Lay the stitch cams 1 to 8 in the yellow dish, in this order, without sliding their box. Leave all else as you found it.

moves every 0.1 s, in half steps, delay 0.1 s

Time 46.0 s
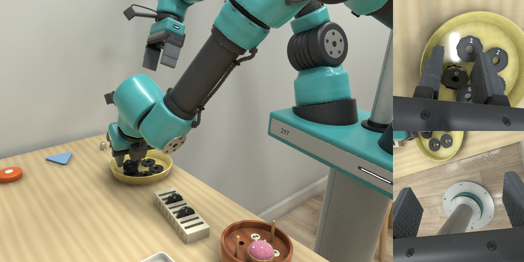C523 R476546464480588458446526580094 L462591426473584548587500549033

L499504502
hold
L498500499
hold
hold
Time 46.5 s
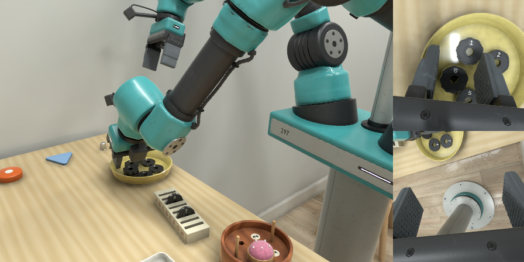C523 R476546464480588458446526580094 L461592426473584548587500548042

hold
hold
L500484500
L503466499
L510454487502500501500
L521452470504500502500
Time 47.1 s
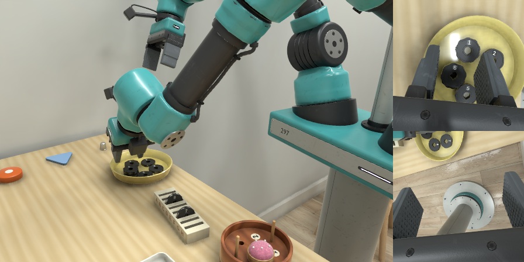C523 R476546464480588458446526580094 L462586425473583548587500549042

L537464448506500502500
L551480432507500503500
L556492424509500504500
L557496422509500504500
L557498422508500506500
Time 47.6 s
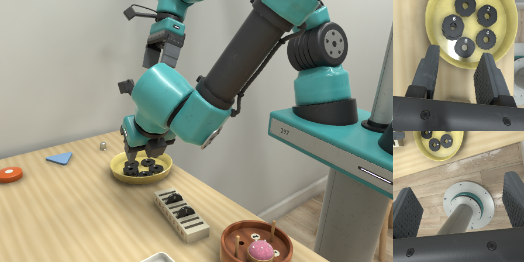C523 R476546464480588458446526580094 L475580407470579554587500549042

L558500425508500506500
L559500423509500504500
L556500424509500504500
L550504434507500503500
L541508446506500502500
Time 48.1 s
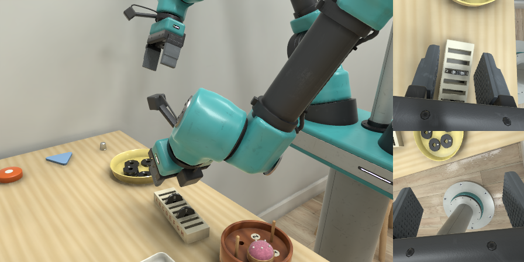C523 R476546464480588458446526580094 L491580386466572560587500549042

L528512460
L518514477502500501500
L508510491
hold
hold
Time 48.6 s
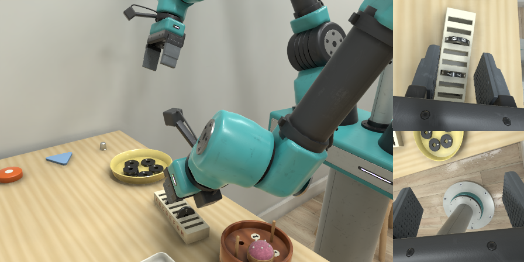C523 R476546464480588458446526580094 L495583380465571561587500549042

L500500500
L500502500
L500514500
L500528500
L502530501
L502524501
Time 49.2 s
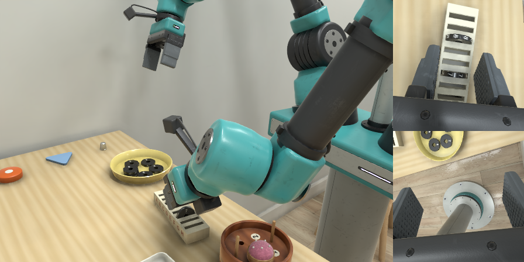C523 R476546464480588458446526580094 L495587380466571561587500549042

L500516500
L500510500
L500504500
hold
L500500500500500500488
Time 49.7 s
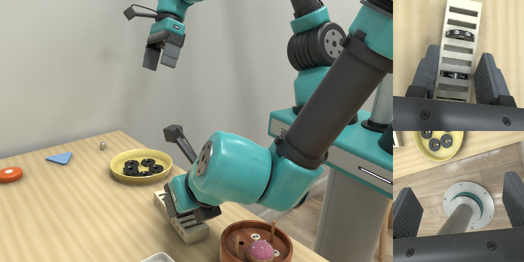C523 R476546464480588458446526580094 L495590380465571561587500549042

hold
hold
hold
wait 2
L500492500
L500482500
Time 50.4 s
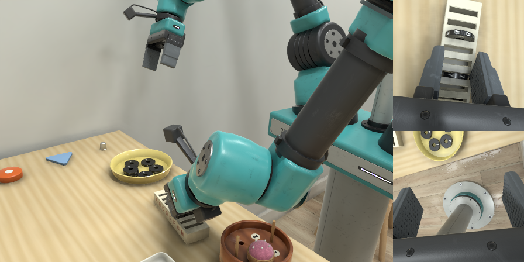C523 R476546464480588458446526580094 L495589380465571561587500549033

L499466502
L497454507
L487454529496502498500
L478462556493502497500
L470478574492500494500
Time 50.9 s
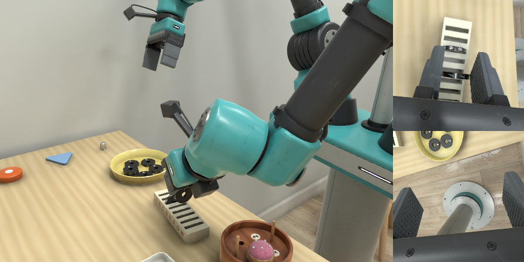C523 R476546464480588458446526580094 L493579387467573560588500548033

L469492583492500494500
L468500586489500495500
L468500586489500495500
L466502585490500493500
L467504584490500493500
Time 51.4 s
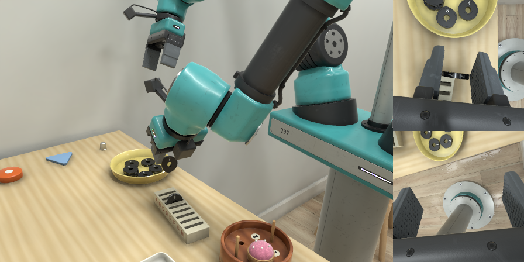C523 R476546464480588458446526580094 L485578408471580553588500548033

L470508574491500496500
L477512564494500498500
L484516543496500498500
L488520528
L495512513
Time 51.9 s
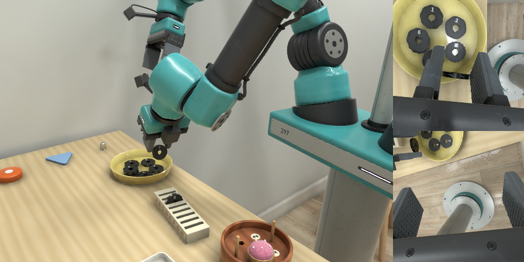C523 R476546464480588458446526580094 L478581425474584548588500548033

L498504504
hold
hold
L500514500
L499526502498500499500
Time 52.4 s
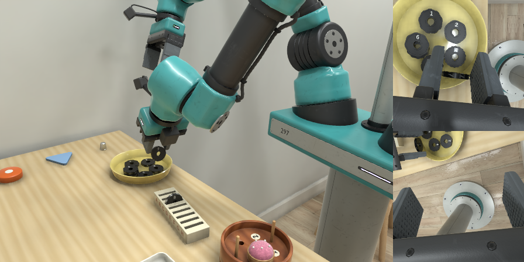C523 R476546464480588458446526580094 L478583426473584548588500548033

L498530504
L498526506
L495520511
L492512514
L492510514
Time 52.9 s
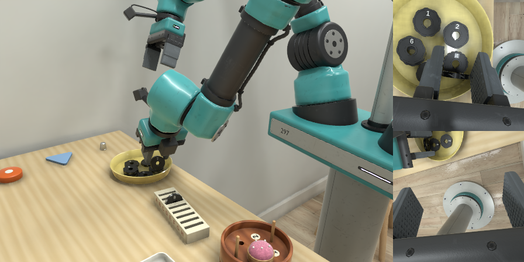C523 R476546464480588458446526580094 L476589429474584547588500548033

L493512512
L494510508
L496508505500500500509
L498504504
L499502502
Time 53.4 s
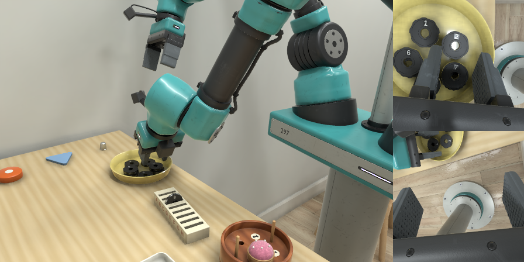C523 R476546464480588458446526580094 L475592431474584547588500548042

hold
hold
hold
L500486500
L501470498
L504456486504500502500
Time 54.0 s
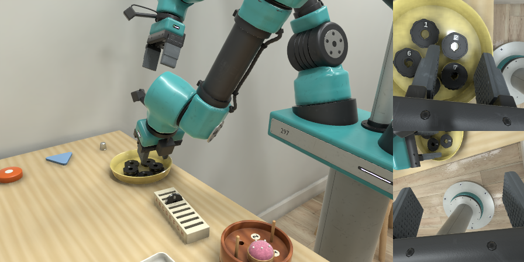C523 R476546464480588458446526580094 L475589431474584547588500548042

L508450471506500502500
L518462447507500503500
L526478429509500504500
L531490417512500507500
L531496417512500507500
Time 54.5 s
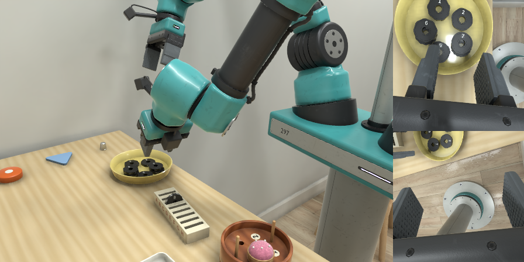C523 R476546464480588458446526580094 L481580415470579554587500549042

L529500417513500505500
L528500419510500507500
L527504427508500506500
L522508442507500503500
L516512457
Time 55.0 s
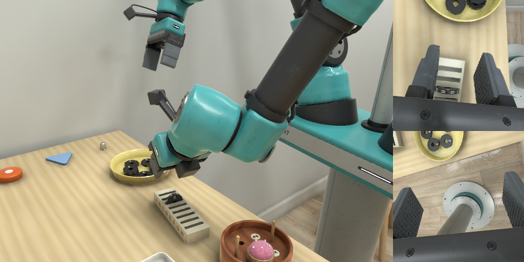C523 R476546464480588458446526580094 L488581394466572561587500549042

L508514475502500501500
L503510488502500501500
L502504496
hold
hold
L500514500
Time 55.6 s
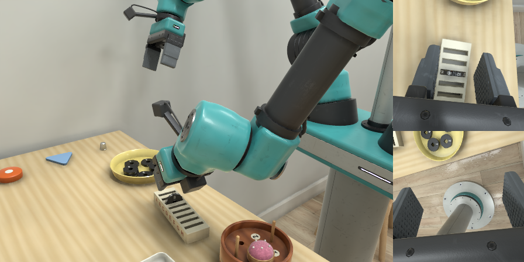C523 R476546464480588458446526580094 L489583391466571562587500549042

L500528500
L500530500
L500524500
L500516500
L500510500
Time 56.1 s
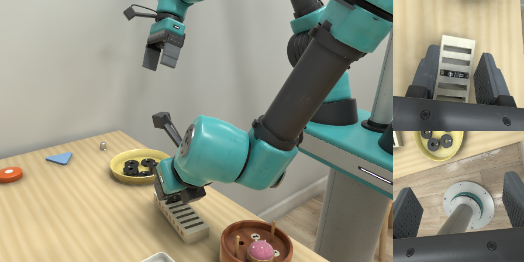C523 R476546464480588458446526580094 L489589391466571562587500549042

hold
hold
L500500500500500500488
hold
hold
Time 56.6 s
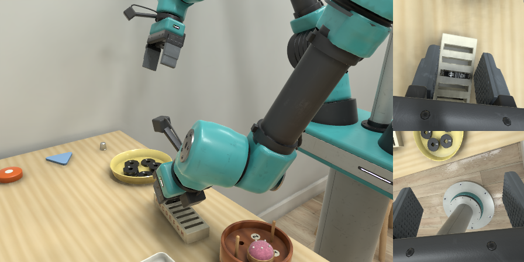C523 R476546464480588458446526580094 L489590391466571562587500549040

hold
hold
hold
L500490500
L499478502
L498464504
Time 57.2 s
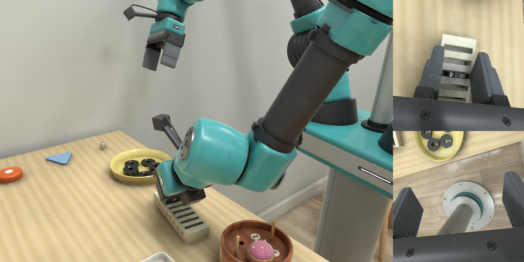C523 R476546464480588458446526580094 L489588391466571562587500549033

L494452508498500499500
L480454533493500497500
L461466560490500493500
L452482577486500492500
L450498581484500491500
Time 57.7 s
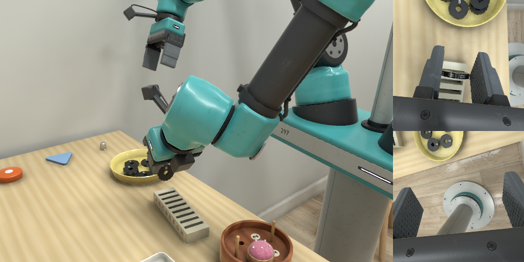C523 R476546464480588458446526580094 L483578400468576557587500549033

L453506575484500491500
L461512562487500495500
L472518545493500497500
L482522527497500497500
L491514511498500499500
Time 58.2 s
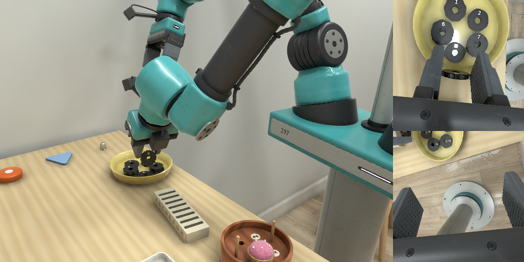C523 R476546464480588458446526580094 L473581417473583548587500549033

L498504504
hold
L500500500
L500502500
L499514502
L499526502
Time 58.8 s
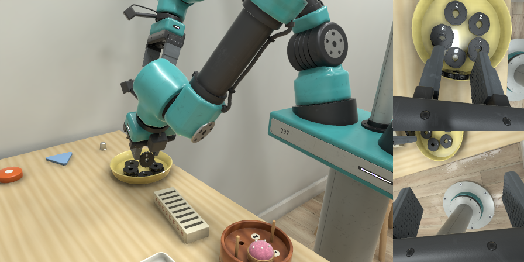C523 R476546464480588458446526580094 L472583418473584548587500549033

L498528504
L498526506
L495520511
L492512514
L492510514
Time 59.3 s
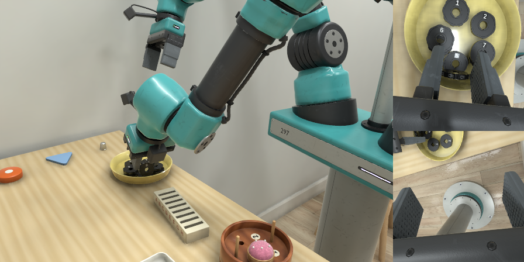C523 R476546464480588458446526580094 L472589420473584548587500549033

L493512510
L495512507
L496508505500500500510
L498506504500500500509
L499502502
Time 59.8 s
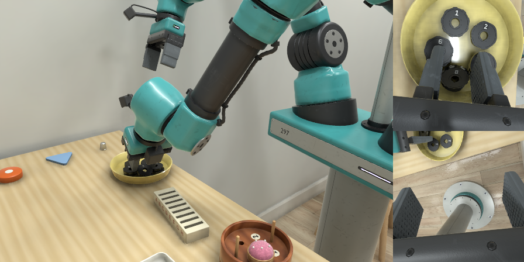C523 R476546464480588458446526580094 L470592423473584548587500549036

hold
hold
L500500500
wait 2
L500488500
L500474500
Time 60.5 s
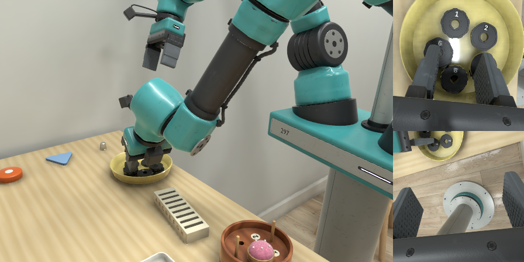C523 R476546464480588458446526580094 L470592423473584548587500549042

L501460498
L502450496502500501500
L507434490507500503500
L514426482511500505500
L517426475514500508500
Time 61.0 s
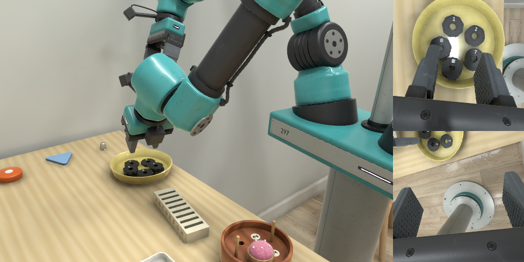C523 R476546464480588458446526580094 L471577421472582551587500549042

L520432474514500508500
L519442476513500505500
L516454478509500504500
L509468484506500502500
L506478492
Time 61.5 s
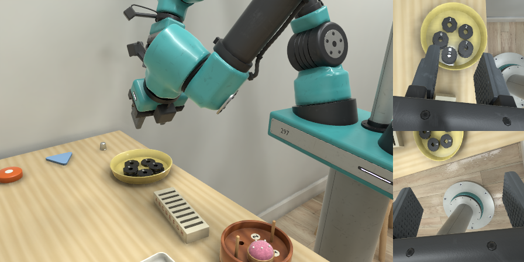C523 R476546464480588458446526580094 L476560414467574559587500549042

L503492497502500501500
L501498498
hold
L500500500
hold
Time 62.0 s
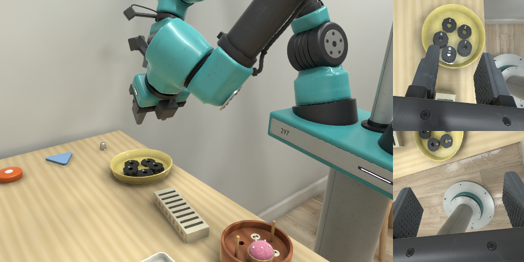C523 R476546464480588458446526580094 L477559414467573560587500549042

hold
hold
hold
hold
hold
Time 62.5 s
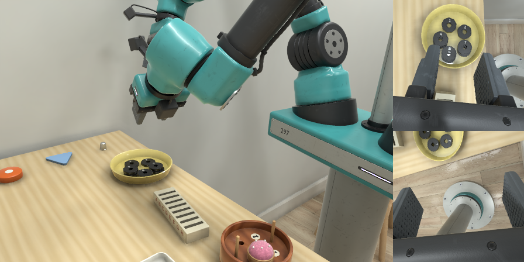C523 R476546464480588458446526580094 L477559414467573560587500549042

done
